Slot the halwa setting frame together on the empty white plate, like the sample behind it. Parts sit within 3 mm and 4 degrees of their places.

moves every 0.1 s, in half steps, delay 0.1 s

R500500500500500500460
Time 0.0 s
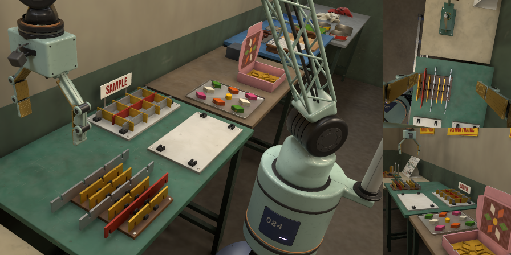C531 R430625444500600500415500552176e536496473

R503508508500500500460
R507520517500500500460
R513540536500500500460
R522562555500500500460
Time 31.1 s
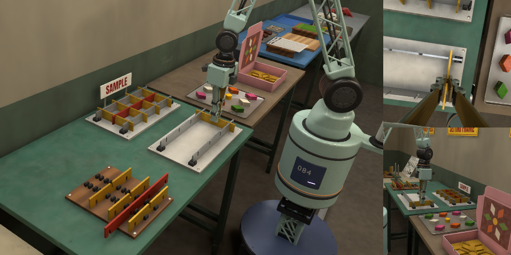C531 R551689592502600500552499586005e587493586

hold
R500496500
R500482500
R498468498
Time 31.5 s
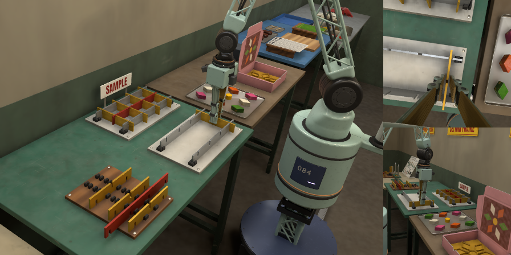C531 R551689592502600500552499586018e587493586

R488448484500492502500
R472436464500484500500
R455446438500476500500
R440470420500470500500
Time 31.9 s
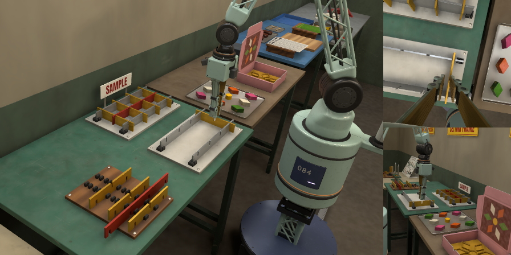C531 R548679588501600500547499588018e597488582

R432490411498466498500
R432498409498466498500
R430502409496468501500
R434502409496468503500
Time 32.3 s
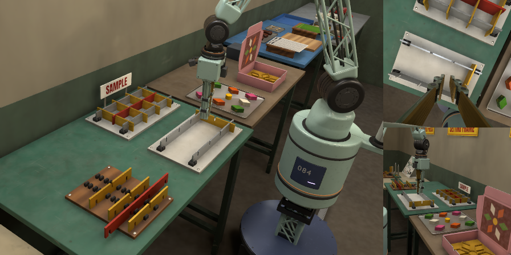C531 R535675572502600502526498596018e594489572

R432502409494466503500
R432504409494466501500
R432502409494466501500
R432502409496468503500
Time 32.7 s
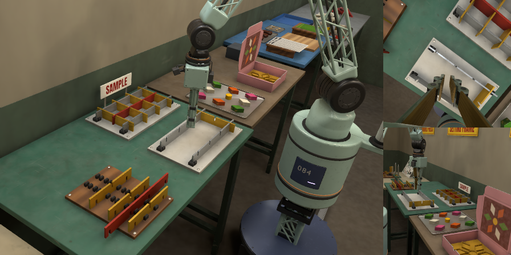C531 R521675553502600502503498600018e586494562

R432502409496468503500
R430504409496466503500
R432504409494466503500
R432504409494468503500
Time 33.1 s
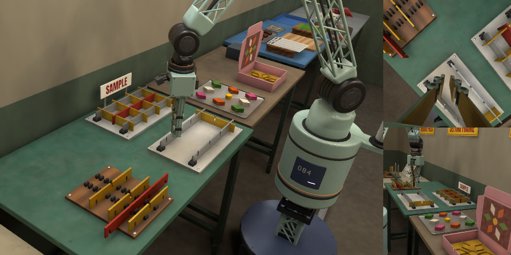C531 R507675534502600502479498598018e578500551

R432502409496468503500
R432502409496466503500
R432502411496466503500
R430504411496468503500
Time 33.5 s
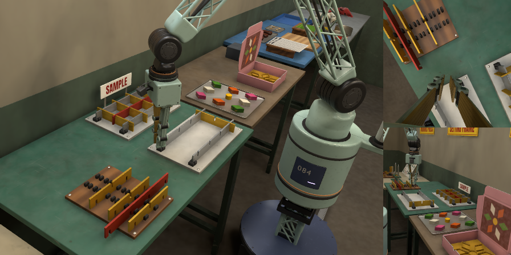C531 R493675516502600502457499590018e570507541

R430504409496468503500
R432504409496466503500
R432504411497466505500
R432504411497468505500
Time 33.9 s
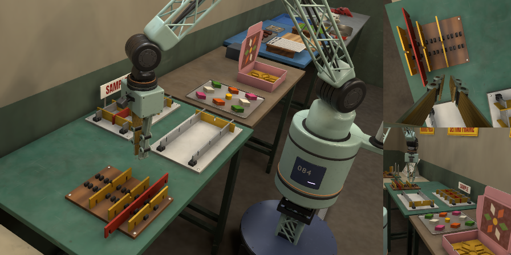C531 R479676497502600502437500578018e562517531

R435506416496468503500
R440512424496468503500
R453522440497472505500
R468530458497478505500
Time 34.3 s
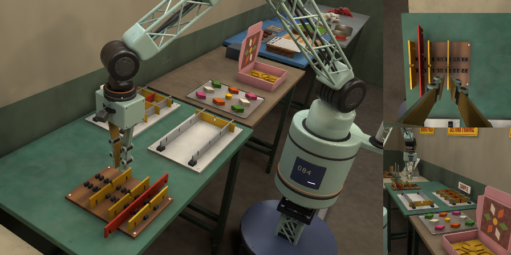C531 R466676480502600502421501561018e554528521

R483528478
R493524493496496503500
R500512500
hold
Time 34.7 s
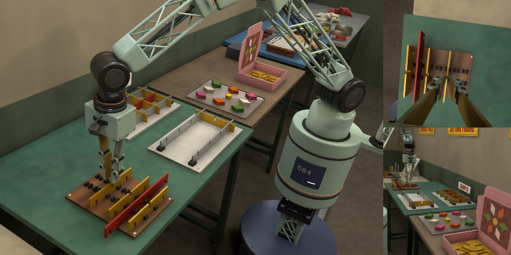C531 R461682474501600501415500552018e550534517

hold
hold
R502512500
R502524498
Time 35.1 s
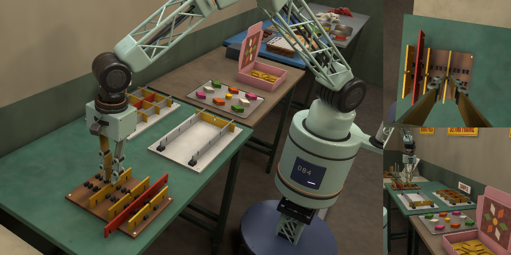C531 R461682474500600500415500552018e550534518

R500532498
R500528500
R500518500
R500508500
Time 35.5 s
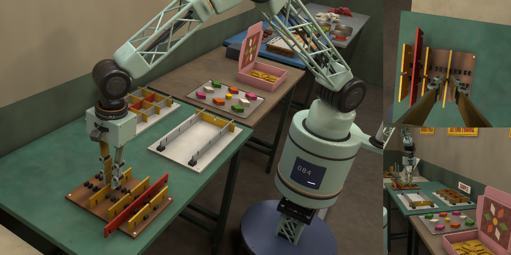C531 R462688474501600500415500552018e548537517

R500502500
R500500500500500500482
hold
hold
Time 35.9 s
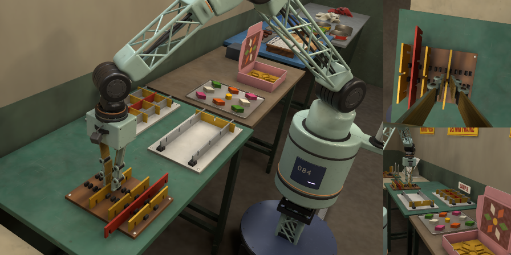C531 R462689474500600500415500552018e548537517

hold
hold
hold
R500498500
R500484500
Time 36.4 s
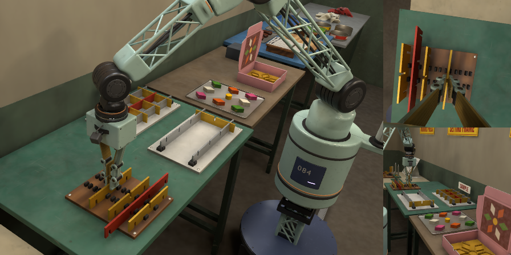C531 R462689474500600500415500552005e548537517

R500462502
R505430507500508500500
R515412518500518500500
R535418543500530500500
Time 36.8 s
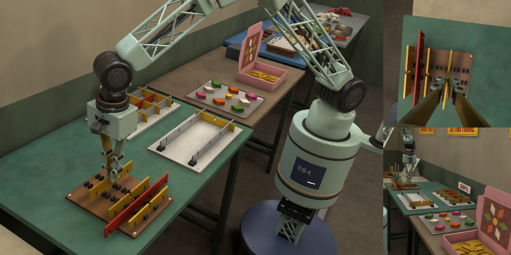C531 R462679475500600500417500556005e551533518

R554442569502536500500
R567470585502538498500
R572486591501538496500
R572496593501538496500
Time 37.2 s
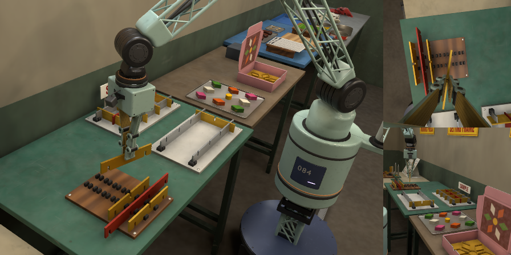C531 R474669489498600500434499575005e562518527

R572498593501538496500
R572498593503538495500
R572500593503538495500
R572500593503540495500
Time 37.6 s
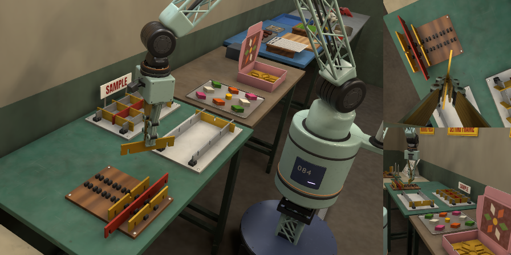C531 R488668508499600499457500590005e572507539

R572498593503540495500
R572498593503538495500
R572498593503538495500
R570500593504538497500
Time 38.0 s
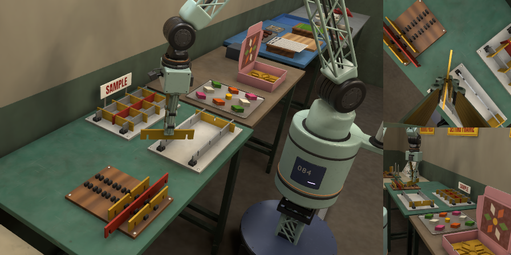C531 R504668527499600499484501599005e581498549

R570500593504538497500
R572500593504538497500
R572498593504538497500
R572498593503538495500
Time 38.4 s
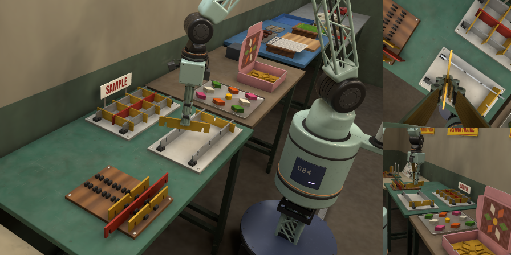C531 R520668549499600499515501599005e593490562

R572500593503538495500
R568504589503538495500
R562510582504538497500
R547522562504534497500
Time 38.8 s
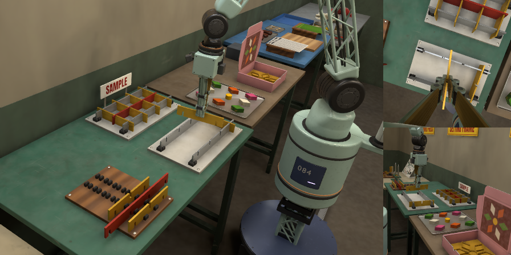C531 R533668565499600498539502592005e599487569

R532532542506526497500
R515532522
R505524507504504497500
R500514500
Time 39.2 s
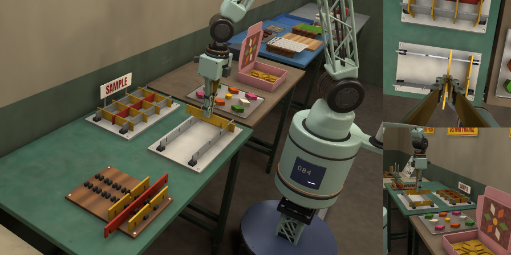C531 R539674573500600500552500585005e599487573

hold
hold
hold
R500512500
R500526498
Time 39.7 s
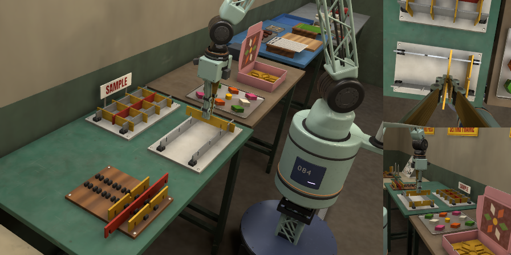C531 R539675573500600501552499585005e597488573

R498536498
R500536500
R500534500
R500534500
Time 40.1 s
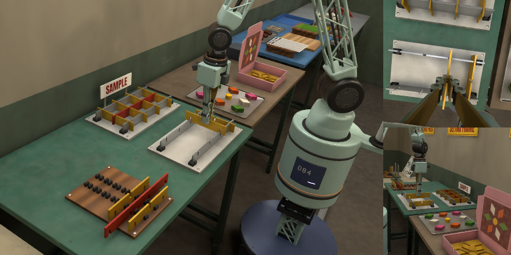C531 R539682573501600501552499585005e590491573

R500530500
R502526500
R502516500
R500508500500498500512
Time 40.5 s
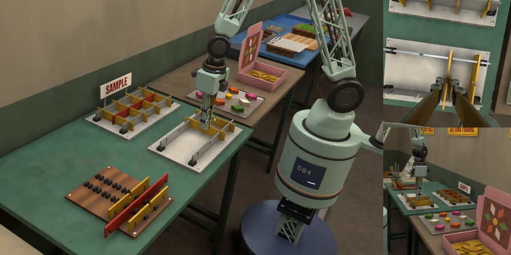C531 R539689573501600500552499585005e583495573

hold
R498504500500500500500
hold
hold
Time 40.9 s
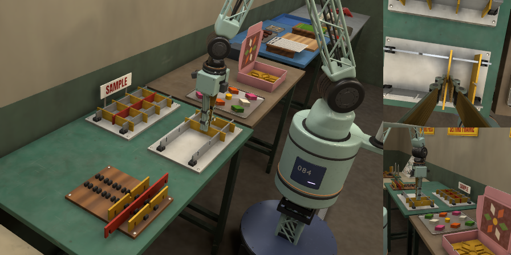C531 R539689573500600501552499585016e583495573

hold
R500498500
R500484500
R499468496500498500500
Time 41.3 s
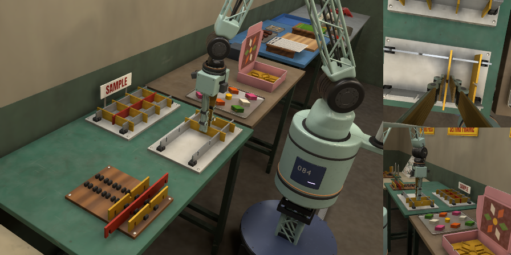C531 R539689573500600501552499585018e583495573

R489446481500490500500
R478436459500482500500
R462448433500472500500
R451470414500464498500
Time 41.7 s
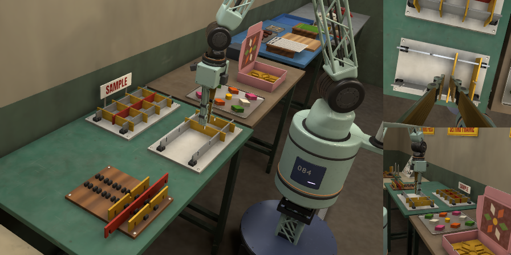C531 R536678567500600501544499590018e592490570

R444490405500460498500
R443498401498460498500
R443502399496462501500
R443502401496462501500
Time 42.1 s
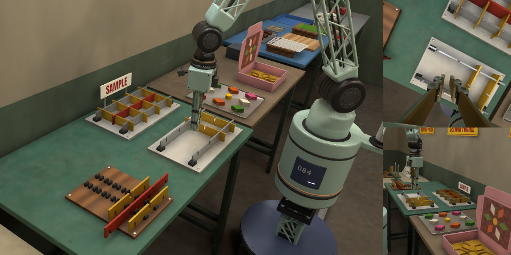C531 R525675548501600502518498598018e589492560

R445502401496460501500
R443502401494460501500
R443504401494462501500
R443502401496462503500
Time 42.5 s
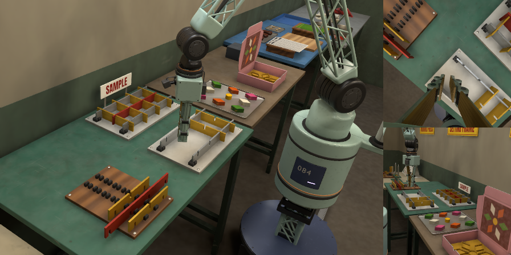C531 R513675528501600502490498600018e582497549

R443504399496460503500
R443502399496460503500
R443502401494462501500
R445502401496462501500
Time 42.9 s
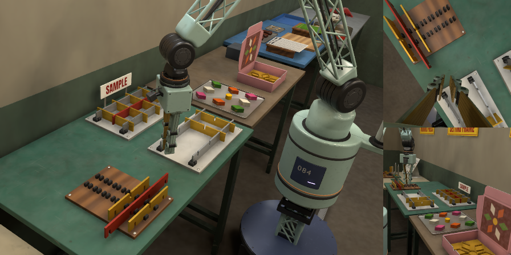C531 R501676507501600502463498593018e576504538

R443504403496462503500
R443504401496460503500
R443504403496460503500
R443504401496462503500
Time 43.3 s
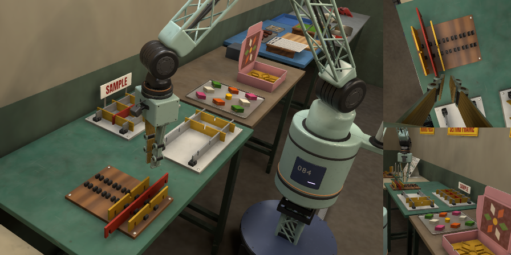C531 R490676487501600502439499579018e569512527

R448506407496462503500
R451512416496462503500
R462520437496468503500
R473528455496476503500
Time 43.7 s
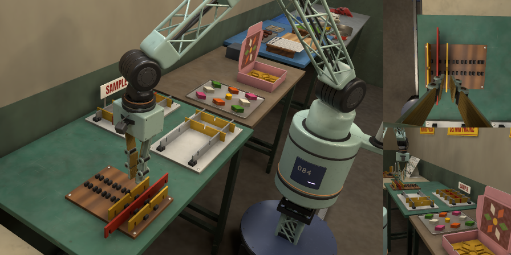C531 R480677469501600502420500560018e562523516

R487528478496486503500
R493522493
R500514500
hold
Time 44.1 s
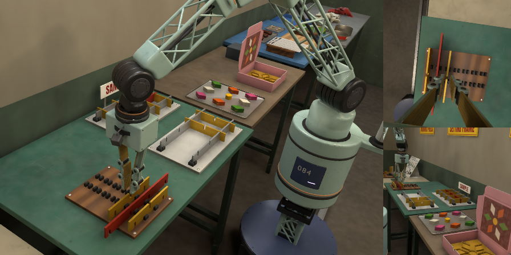C531 R477682465501600502415500552018e559528512

R500500500498500500500
hold
hold
R500512500
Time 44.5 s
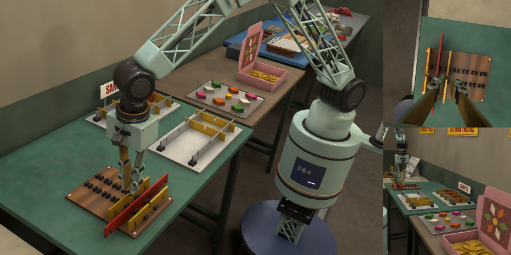C531 R477682465500600501415500552018e559528512

R500524498
R500532498
R500526498
R500516500
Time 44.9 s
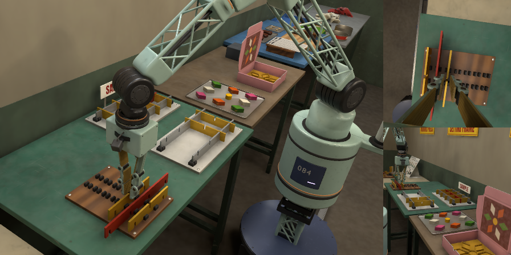C531 R477687464501600501415500552018e557530511

R500510500
hold
hold
R500500500500500500482
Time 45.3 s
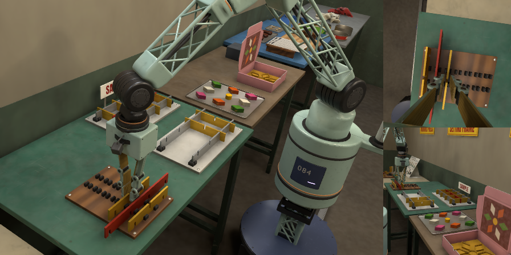C531 R477689464500600501415500552018e557531511

hold
R500500500
hold
hold
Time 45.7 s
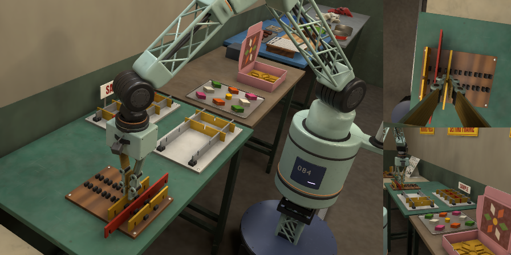C531 R477689464500600501415500552005e557531511

hold
R500498500
R500488500
R500474500
R500450502
